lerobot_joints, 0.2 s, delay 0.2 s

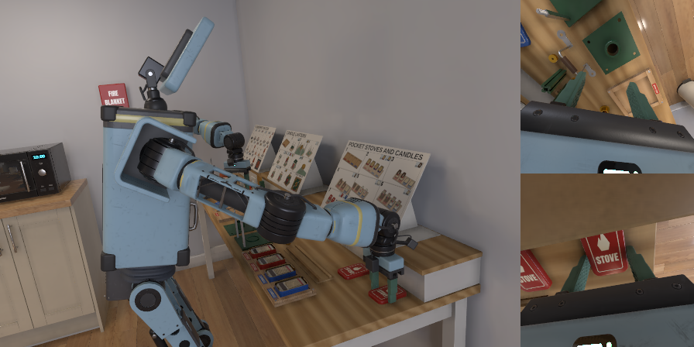R joints 68 44 -70 57 72 -75 10, 535 -432 816, 0 0 -100, 2 -100 0, 59. L joints 121 64 -122 128 88 -73 -73, 344 294 988, 0 -1 -100, -70 71 0, 67. Torso joints 503. Base. Camera -11 -1135 1386, 30 93 -23, 94 -33 -10
{"right_j1.pos": 68.4, "right_j2.pos": 43.5, "right_j3.pos": -69.5, "right_j4.pos": 56.7, "right_j5.pos": 71.9, "right_j6.pos": -75.0, "right_j7.pos": 10.2, "right_grip.pos": 54, "left_j1.pos": 120.5, "left_j2.pos": 64.3, "left_j3.pos": -122.4, "left_j4.pos": 128.2, "left_j5.pos": 87.7, "left_j6.pos": -72.9, "left_j7.pos": -73.4, "left_grip.pos": 61, "t1.pos": 503.0, "forward.pos": 0.0, "left.pos": 0.0, "turn_left.pos": 0.0}

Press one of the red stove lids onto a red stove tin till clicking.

{"right_j1.pos": 69.3, "right_j2.pos": 45.4, "right_j3.pos": -69.0, "right_j4.pos": 60.8, "right_j5.pos": 71.9, "right_j6.pos": -77.4, "right_j7.pos": 12.7, "right_grip.pos": 44, "left_j1.pos": 120.5, "left_j2.pos": 64.3, "left_j3.pos": -122.4, "left_j4.pos": 128.3, "left_j5.pos": 87.7, "left_j6.pos": -73.0, "left_j7.pos": -73.4, "left_grip.pos": 61, "t1.pos": 503.0, "forward.pos": 0.0, "left.pos": -0.1, "turn_left.pos": 0.0}
